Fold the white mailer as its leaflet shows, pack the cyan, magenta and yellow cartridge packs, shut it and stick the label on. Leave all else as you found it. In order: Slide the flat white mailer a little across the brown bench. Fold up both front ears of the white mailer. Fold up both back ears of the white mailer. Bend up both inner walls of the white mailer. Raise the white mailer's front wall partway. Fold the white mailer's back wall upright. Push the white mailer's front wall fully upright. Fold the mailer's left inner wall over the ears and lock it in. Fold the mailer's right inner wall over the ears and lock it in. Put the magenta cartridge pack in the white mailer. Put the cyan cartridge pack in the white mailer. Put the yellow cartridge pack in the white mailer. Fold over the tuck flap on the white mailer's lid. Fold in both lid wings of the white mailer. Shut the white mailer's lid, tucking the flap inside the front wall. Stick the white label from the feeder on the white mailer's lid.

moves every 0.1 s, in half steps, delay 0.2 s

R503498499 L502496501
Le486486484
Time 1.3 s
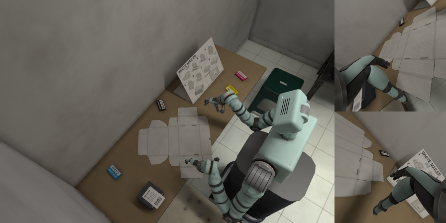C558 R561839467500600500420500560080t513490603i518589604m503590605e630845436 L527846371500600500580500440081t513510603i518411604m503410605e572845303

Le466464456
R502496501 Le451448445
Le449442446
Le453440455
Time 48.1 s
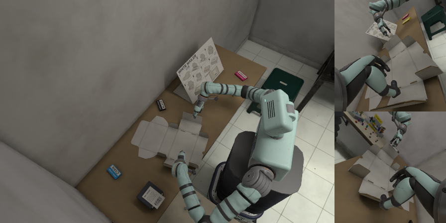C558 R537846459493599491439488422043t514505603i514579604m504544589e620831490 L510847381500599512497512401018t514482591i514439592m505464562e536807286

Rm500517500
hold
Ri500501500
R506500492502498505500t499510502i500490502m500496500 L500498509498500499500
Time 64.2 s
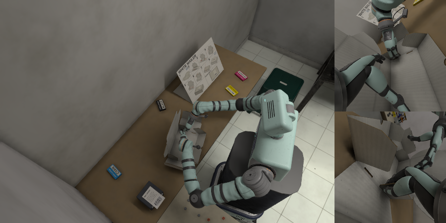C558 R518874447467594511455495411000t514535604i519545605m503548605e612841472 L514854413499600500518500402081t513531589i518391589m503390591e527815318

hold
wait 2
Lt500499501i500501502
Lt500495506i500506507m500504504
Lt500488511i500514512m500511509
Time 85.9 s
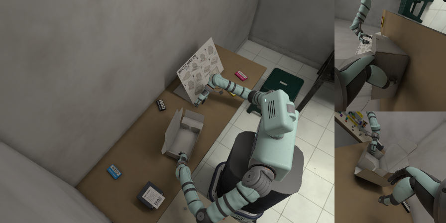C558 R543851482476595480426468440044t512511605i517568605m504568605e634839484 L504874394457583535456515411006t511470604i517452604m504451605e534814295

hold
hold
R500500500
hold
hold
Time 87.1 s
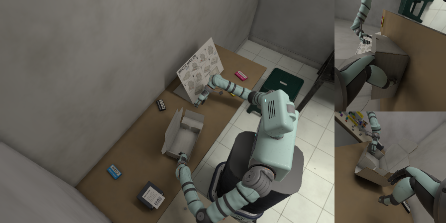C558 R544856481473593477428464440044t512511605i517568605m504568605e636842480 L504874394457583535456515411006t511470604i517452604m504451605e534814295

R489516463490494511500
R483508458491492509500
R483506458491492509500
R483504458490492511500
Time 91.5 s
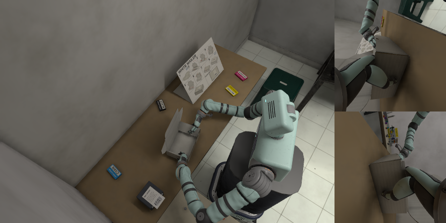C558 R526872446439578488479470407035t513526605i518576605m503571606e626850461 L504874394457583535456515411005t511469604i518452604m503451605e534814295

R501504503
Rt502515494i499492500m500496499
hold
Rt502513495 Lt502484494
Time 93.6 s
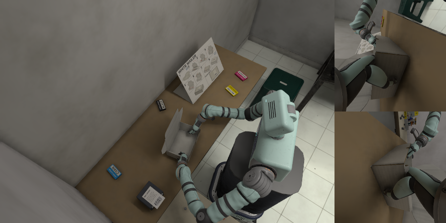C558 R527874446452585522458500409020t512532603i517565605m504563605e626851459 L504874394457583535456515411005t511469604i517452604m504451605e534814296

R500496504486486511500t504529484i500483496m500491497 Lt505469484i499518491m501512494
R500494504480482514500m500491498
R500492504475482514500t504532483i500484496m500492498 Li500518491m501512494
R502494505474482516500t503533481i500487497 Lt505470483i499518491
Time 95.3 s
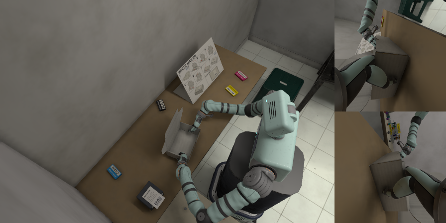C558 R527873446442581495473475407015t514532605i517559604m504558605e627849465 L504874394457583535456515411005t511469604i517452604m504451605e534814296

R498522495522510495500 Lt502488496m500505498
R497520492525512494500t501512496e502510470 Li500505498
R495518491527514495500t502510496i501500500e499512466 Lm500504498
R494516495521510497500e502510474
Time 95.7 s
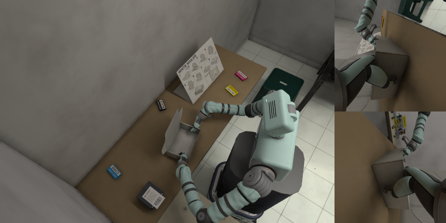C558 R527874447448585509464488407009t512536604i517558604m504558604e626850463 L505874394457583535456515411005t511470604i517453604m504452605e534814295

R494516495t503511496i500498499m500497499
Ri500498500
Lt502488496
Rt502514495
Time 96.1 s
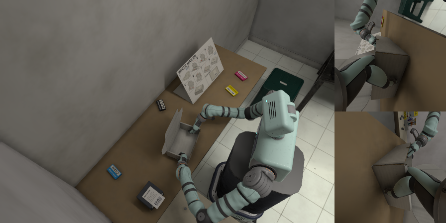C558 R527874446452585522459500409010t512534604i518557604m504557604e626851460 L504874394457583535456515411005t511470604i517452604m504452605e534814295

R497504501495494506500t504523489i500492498m500495499 Lt504478491i500511496m500507497
R497496501485488513500t506533481i499485495m500492497 Lt506468483i499517492m500511495
R499492502480484514500 Li499518491m500511494
R499490502475480514500t505536479m500495498 Lt506468482
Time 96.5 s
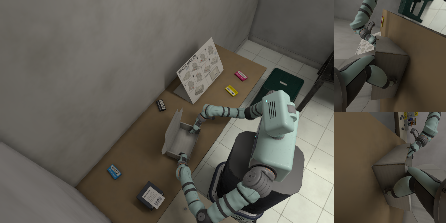C558 R527874446450585518461497408007t512534604i518554604m504555604e626850462 L504874394457583535456515411004t511469604i518453604m504452605e534814295

R501494503474480516500i500493497m500497499
R500496500474482516500t503536479i500492497m500496499
R501498498480486513500t502535480i500491497
R502498501t502537478i500493498m500498499
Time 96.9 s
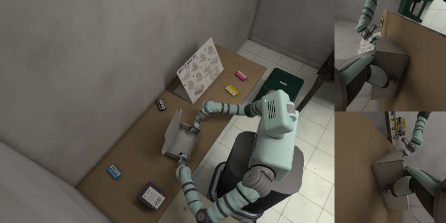C558 R526873447443582499472479407005t514534605i517551603m504552603e627849465 L504874394457583535456515411004t512469604i518453604m504452605e534814295

hold
hold
R502506501492490507500t501537479i500494498 Lt505470484i499517492m500511495
R502512501t500534482i500496499m500499500 Lt505473486i499515493m500510495
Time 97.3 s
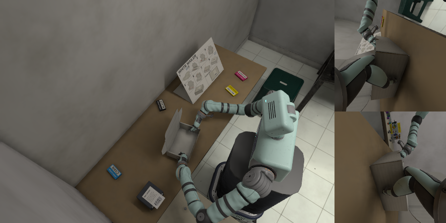C558 R526873446441581495473475407007t514532606i517551603m504551603e627849466 L504874394457583535456515411003t512468604i518453604m504452605e534814295

R502516501t500533484i500498500m500501501 Lt504475488i499514494m501509496
R501518503497492505500t503531485i500495499m500498499 Lt504476489i500513494m501509496
R501520503503494504500t503530486i500495499 Lt504477490
R502522501505496503500t503528487 Lt504478490i500512495m500508496
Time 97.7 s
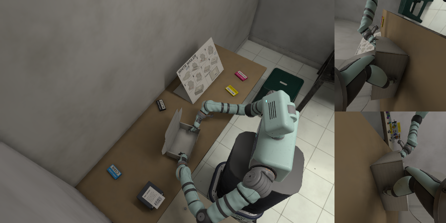C558 R526873446442581495472475407008t513532606i517553603m504553604e627849465 L504874394457583535456515411004t511468604i517452604m504452605e534814295

R502520501503496504500i500496499m500498499
R500520500t503526488 Li499511495
Rt503525488 Lt504479491
hold
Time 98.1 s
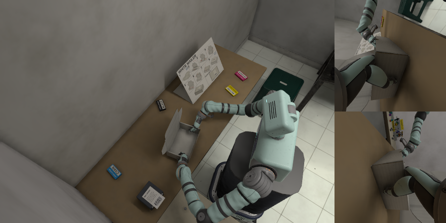C558 R527874447444583500470479407006t512534605i517553603m504553604e627849466 L505874394457583535457515411004t511469604i517453604m503452605e534814295

Rt503523489i501497499m500498499 Lt504480492i500510496m500507497
R500514500496490509500t503521492i501498500m500499500 Lt503483493i500508497m500506497
R499510502489486513500t502519492i501500500 Lt503485495i500507498m500505498
R499508502488486514500t502519493m500500501 Lt503486495i499506498
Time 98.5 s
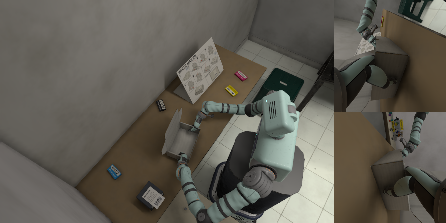C558 R527874446444582498471478407008t512533605i517553603m504553604e627849466 L505874394457583535456515411004t511469604i518453604m503452605e534814295

R501510503489488513500t502519493i500501500m500501500 Lt502487496i499506498
R500516504t502519493 Lt502488496i499505498m501505498
R501522503
R501524503500494504500
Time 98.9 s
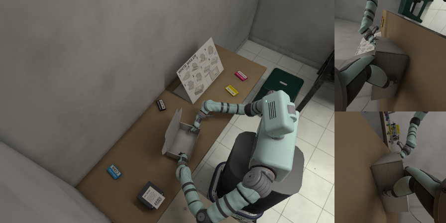C558 R526873446441580492475472407015t513530606i517558604m504556604e627849466 L505874394457583535456515411005t511469604i517452605m503451605e534814295

R501522503506498501500t502519494 Lt502489496
R501522503508500502500i500498500
R500522500510500503500
R499522497513502500500m500498500 Li500504498m500504498
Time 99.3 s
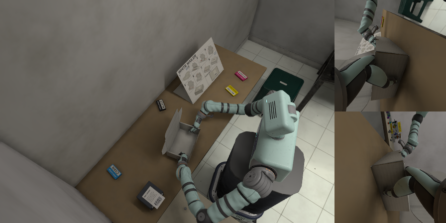C558 R527874446443582497471477407012t511532605i517557604m504556604e627849466 L505874394457583535456515411005t511470604i517452605m504452605e534814295

R499522497513504500500
R496522498512504504500
hold
R496524498
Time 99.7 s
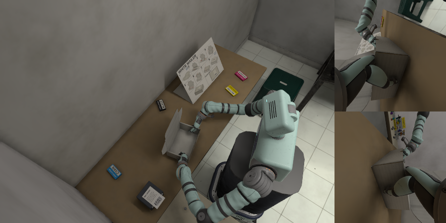C558 R527874447445584504468483407011t512535605i517559604m504558605e627849466 L505874394457583535456515411005t511470604i517452604m504452605e534814295

R496524498507500504500
hold
hold
R496516500504498506500t503516493i500495499m500495498 Lt502485495i500505498m500505498
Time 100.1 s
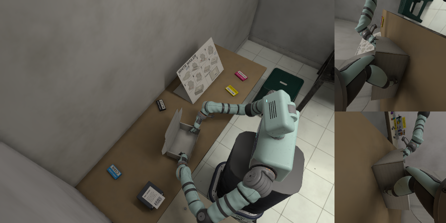C558 R527874446446584504468483407011t512535605i517559604m504558605e627849466 L505874394457583535456515411005t511470604i517452604m504452605e534814295

R496508500500496509500t504526487i500488497m500491497 Lt504475489i499512495m500508496
R496502500497496510500t506534480i500482495m500488496 Lt505467482i499517492m500511494
R496496500496494509500t506535480e502502492 Li499517492
R497496501490490511500t505536479i499486495m500491497 Lm501511494
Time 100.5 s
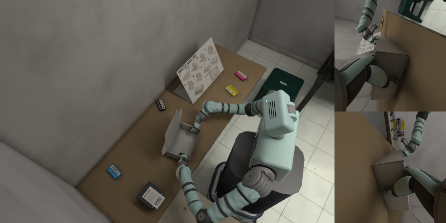C558 R527873446444583500470480407009t512534605i518556604m503555605e628849466 L504874394457583535456515411004t511469604i517453604m503452605e534814295

R499498502485488513500t505536479i499490496m500495497
R502498501486488511500i499493498m500498499 Lt506468482i498517491
hold
hold
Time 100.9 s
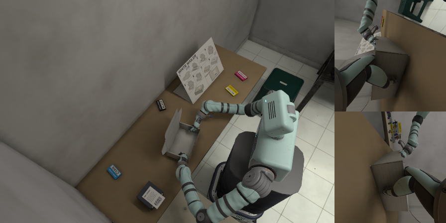C558 R526873446441581495474475407006t513532606i517550602m503550603e627849466 L504874394457583535456515411003t512468604i518453604m504452605e534814295

hold
R502506501t503537479i500495498m500499499 Lt505470484i501517492m500510495
R504512502t502534482i500497499m501500500 Lt504473486i501515493
R504516502t502532484i501499500m500501500 Lt504475488i501513494m500509496
R504520502493490505500t503530486i500496499m500498499 Lt503477489m500508496
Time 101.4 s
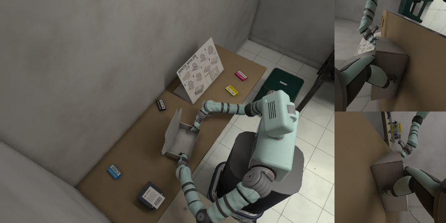C558 R526873446441580495473475407007t513532606i517551603m503551603e628849466 L504874394457583535456515411004t512469604i516453604m504452605e534814295

R502522501498492504500t503529487i500496499m500498499 Lt503478490i501512495
R502522501502494501500t504528487i500496499m500499499 Lt503479491i501511496
R502522501505498503500t504527488i500497500 Lm500507497
R500522500508500502500t505525489i500498500 Li500510496
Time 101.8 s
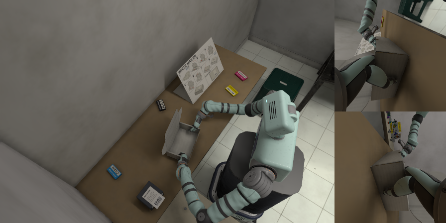C558 R527874446443582497471477407006t511533605i517552603m503552603e627848466 L505874394457583535456515411004t512469604i516453604m504452605e534814295

R499522497511502501500 Lt502479492
R497522496513502502500
R497522496510500503500t505522490 Lt502479492i500509496
Lm501506497
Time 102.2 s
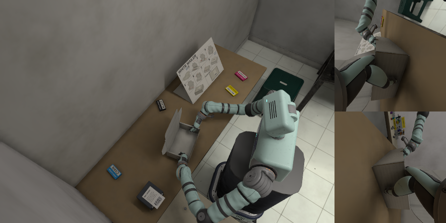C558 R527874447445584505467484407005t510536604i517553604m503554604e627849466 L505874394457583535456514411004t511470604i517453604m503452605e534814295

hold
R497520496t505520491 Lt502479491
R497518496
R499512497503500504500 L499504502
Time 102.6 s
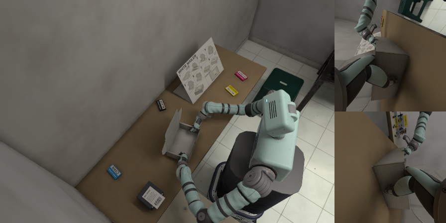C558 R527874447446584506466485407005t510537604i517554604m503555604e627849466 L505874394456583535457514411004t511470604i518453604m504452605e534814295

R501504498502500501500 L502500501499500502500
R508500497502500501500 L509498500
R515496496 L519496498502498501500
R523496494501498503500 L531496495
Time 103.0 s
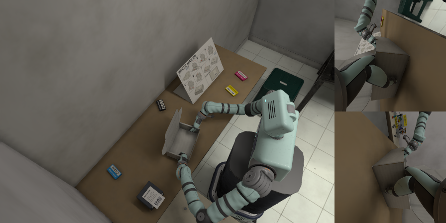C558 R527874447447585506466485407005t510537604i517554604m503555604e628849466 L505874394457584534457514411004t511469604i518453604m504452605e534814295

R526498493501496503500 L534496494501498503500
R518498495 L521496497
hold
L504498502
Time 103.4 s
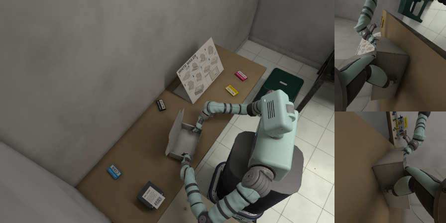C558 R532874446446584506467486407005t510537604i517555604m503555604e632849466 L510873392456583534458514410004t512469604i518452604m504452605e537816292

hold
B500500499
R501498498499500502500 L504498502 B501504491
B503512475
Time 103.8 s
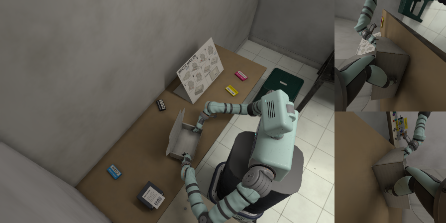C558 R532874446446584506467486407005t511537604i517555604m503555604e632849466 L510873393456583534458514410004t512469604i518453604m504452605e537816292

R500500496 B506519459
B508525446
B510529438
B510530435
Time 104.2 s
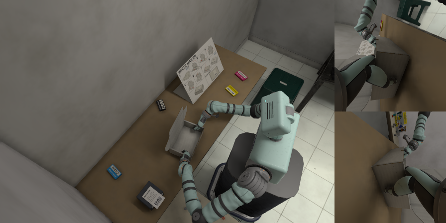C558 R535874451447584512457485411005t511537604i517554604m503555604e637849459 L508873400460583538448514416004t512469604i518453604m504452605e523816296

Li499508497 B509529437
B508526444
Rt503519491 B507520456
B504513471
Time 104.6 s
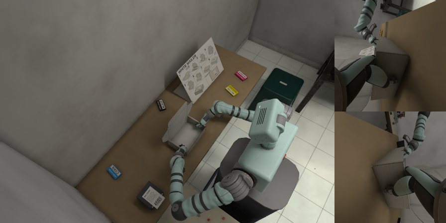C558 R541874456451584522440485421005t511537604i517555604m503555604e643849445 L504874412468583545433514427005t512469604i518452604m504452605e500816307

hold
hold
hold
hold
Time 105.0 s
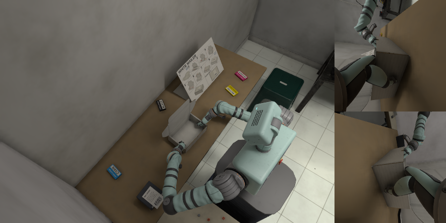C558 R543874458452584524436485424005t510537604i517555604m503555604e645849442 L504874415471583547429514431005t511469604i518452604m504452605e495816311

hold
hold
R499498497t502510496i500497499m500498499 Lt501490496i500505498m500504498
Rt500501500i500500501m500499500 Lt500501500i500501500m500501500
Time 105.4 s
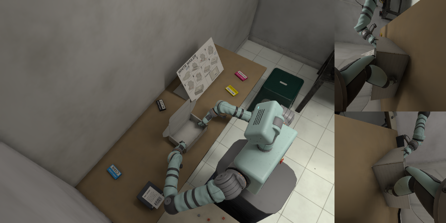C558 R544874458452584524437485424005t510537604i517554604m503555604e645849442 L504874415470583547429514431005t512469604i518452604m504452605e495816311

Rt500499500i500501500m500501500 Li500499500m500499500
Rt500499500i500502500m500502500 Lt500501500i500498500m500498500
Rt500499499i500503499m500503500 Lt500501500i500497500m500497500
Rt500498499i500503500m500503500 Lt500502500i500497500m500497500
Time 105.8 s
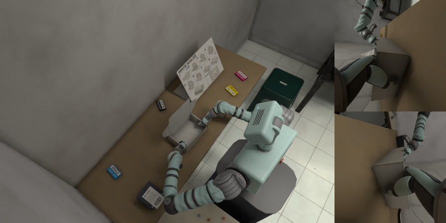C558 R543874458451584524437485424009t510534605i517556604m503556604e645849442 L505873415470583547429514431009t512472605i518451605m504451605e495816311

Rt501487500i500510501m500509501 Lt500509500i500491501m500492500
Rt502476499i500515501m500514501 Lt501514500i500486501m500487500
Rt502479500i500514501m500513501 Lt501515500i500484501m500485500
Ri500508500m500507500 Li500490500
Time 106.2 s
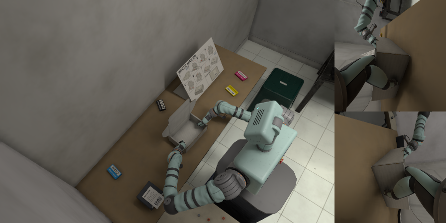C558 R543874458451584524437485424029t511524604i517565605m503565605e645849442 L505873416470583547429514431024t512479605i518442605m504443605e495816311

Rt501495500i501501500m500501500 Lt500505500
Ri501498500m500498500
Ri500496500m500497500
Ri500496500m500497500 Lm499500500
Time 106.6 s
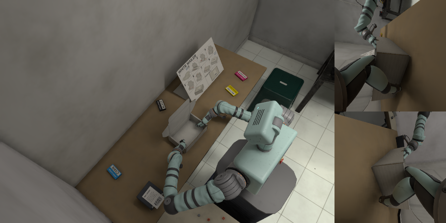C558 R543874458451584524437485424048t512511604i518572605m503571605e645849442 L505873416470583547429514431044t512489605i518433606m504432605e495816311

hold
L503496499
R501496498m500499500
L501496498
R504484497501500498500 L504484497498500499500
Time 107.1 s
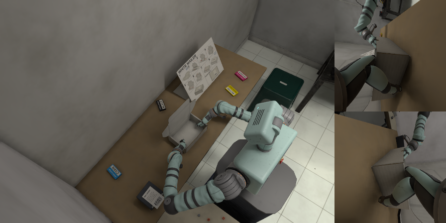C558 R543874458451584524437485424045t513511604i518568605m503568605e645849442 L505873415470583547429514431045t512489605i518432605m503432605e495816311

R511462492499502493500 L510462494492498498500
R513446487499502488500 L514446489488494496500
R514440485500502487500 L515438487487494496500
R512440488494506486500e489484532 L512438488486492493500
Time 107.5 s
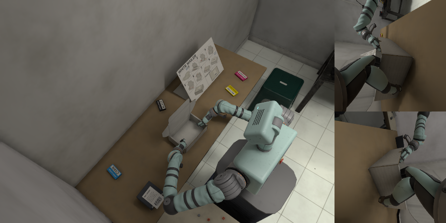C558 R545868457455586524436487425045t513511604i518568605m503568605e645847445 L506868414471585543430512429045t512489605i518432605m503432605e494813310

R511444496487512485500e484482532 L507444490485488486500
R510450503483516485500e484480537 L500450491485484481500
R508452506478518485500e485476539 L495454491486482478500
R507454508477520484500e485474539 L492456489487480476500
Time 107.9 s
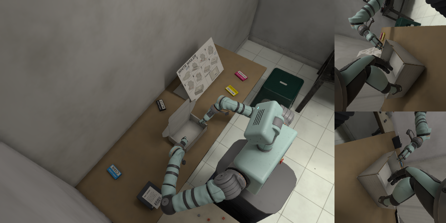C558 R547856455466592521429491430045t513511604i518568605m503568605e643843453 L508856412475592531437509423045t512489605i518432605m503432605e490806310

R507454508477520484500e486472538 L491454491487480476500
R506464505483516489500 L495464493491484482500
R504482502 L499482497495494491500
R503494499498502499500
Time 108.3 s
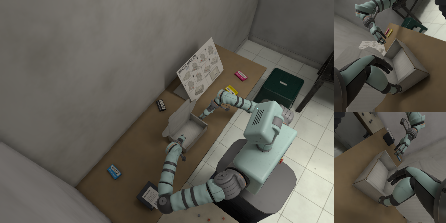C558 R549847457480597510419489443045t513511604i518568605m503568605e640838460 L506847409488597520452511413045t512489605i518432605m503432605e488799310

R503498499 L503498499500500500500
hold
L501498498
hold
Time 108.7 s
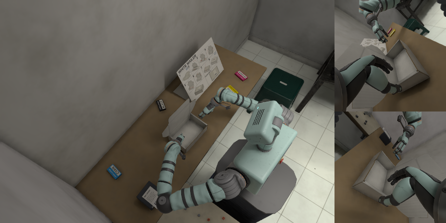C558 R549846457481598508417489445045t513511604i518568605m503568605e640838461 L506846409490598518453512412045t512489605i518432605m503432605e488798310

hold
R503496499
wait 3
R523496525496522498500t500495500i500505500m500506500 L484496479499480497500t500505500i500494500m500494500
R544496551495544497500t500489500i500511500m500511500 L467496459496458494500t500511500i500489500m500489500
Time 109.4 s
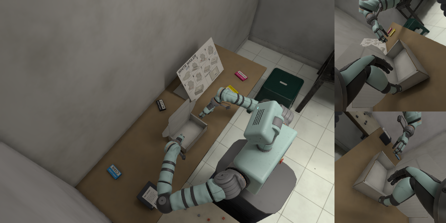C558 R550846457481598508417489445045t513511604i518568605m503568605e640837461 L506846409490598518453512412045t512489605i518432605m503432605e488798310

R551496559496552496500t500488500i500512500m500512500e549504491 L460494454496452494500t500512500i500488500m500488500
R551496559496554496500e541504489 L454494457496452494500
R550496561495554497500e540502491 L447496463496452494500
R550498562495552497500e536500491 L442496469496452494500
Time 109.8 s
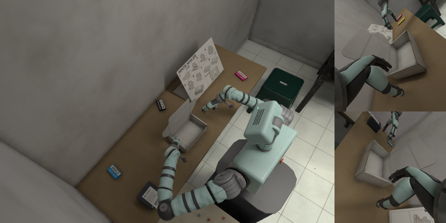C558 R560845469487599510403490479067t512500604i518580605m503580605e651838460 L497845400490599512486511402068t512501605i518420606m503420606e490795300

R550498562495552497500e532498489 L440496473497452492500
R550496562494554499500e528498489 L440496473499452493500
R550496561494554499500e522500491 L440498473501452494500
R550498561494552499500e517502493 L440498473501452494500
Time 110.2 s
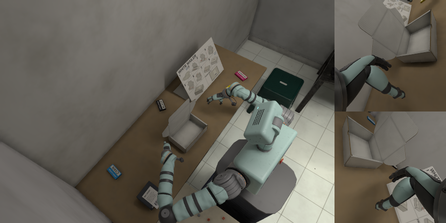C558 R570845484492599509402491520070t512498604i518581605m503581605e658838457 L484845393492599507523509403070t512502605i518420606m503419606e492792294

R550498561494552499500e512502493 L439496474501452494500
R550498561493554501500 L437496478501452494500
R550498562495554502500 L437496478501452494500
R552498561495552502500 L438498476503452495500
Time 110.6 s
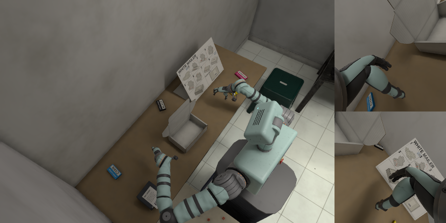C558 R581845497495600505419493558070t512498604i518581605m503581605e662838456 L470845387496600506557507418070t512502605i518420606m503419606e492792292

R552498561496552503500 L437498478504452496500
R550498561496554503500e490506497 L439496479504452496500
R550498561496554504500e484506501 L438496481504452496500
R550498561496554504500e482502505 L436498480504452496500
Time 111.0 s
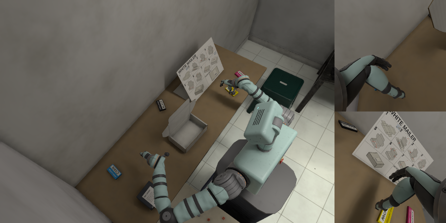C558 R593845511494600503448494585070t512498604i518581605m503581605e662838455 L455845382498600508583506445070t512502605i518420606m503419606e492793294

R550498561496554503500 L435496482506452496500
R550498561498552504500 L439496483508452497500
R550498561499552506500 L439498483506452496500
R551498559499554506500 L438496485505452498500
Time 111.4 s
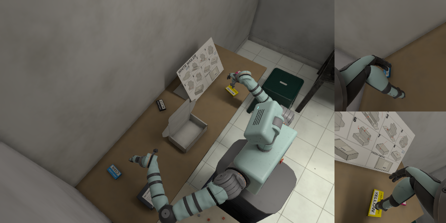C558 R603845525491600503487496599070t512498604i518581605m503581605e659838457 L441845378499599512598504479070t512502605i518420606m503419606e491796298

R551498559499554506500 L438496485507452499500
R550498561500552504500 L437498487507452499500
R549498560500552504500 L436498489506452501500
R549498560502554505500 L436496493507452504500
